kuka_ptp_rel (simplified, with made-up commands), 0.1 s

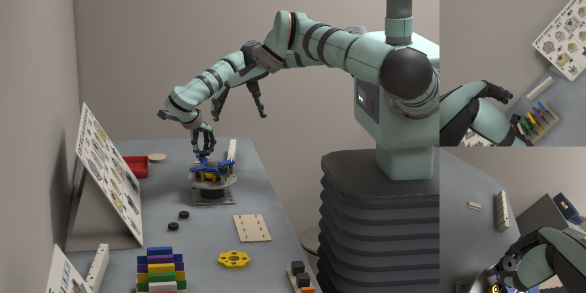R joints 72 49 -79 76 140 -142 -126, 468 -309 118, 0 0 -100, -74 -67 0, 20, tips 13 23 104, 19 56 105, 3 56 105. L joints 100 88 -70 126 110 -92 91, 437 239 404, 0 0 -100, -100 0 0, 81, tips 13 10 103, 18 -89 104, 3 -90 105. Torso joints 306. Base. Camera 643 1691 859, -11 -93 -34, -99 11 0

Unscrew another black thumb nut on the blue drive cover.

R: PTP_REL {A1 0.11, A2 -0.10, A3 -0.04, A4 -0.67, A5 0.55, A6 0.33, A7 0.34}
R: GRIP(5.1)
R: SET_thumb({thumb_x 0.4, thumb_y -6.0, thumb_z 2.0})
R: SET_index({index_x 0.5, index_y 4.1, index_z 1.0})
R: SET_middle({middle_x -0.2, middle_y 1.7, middle_z 0.5})
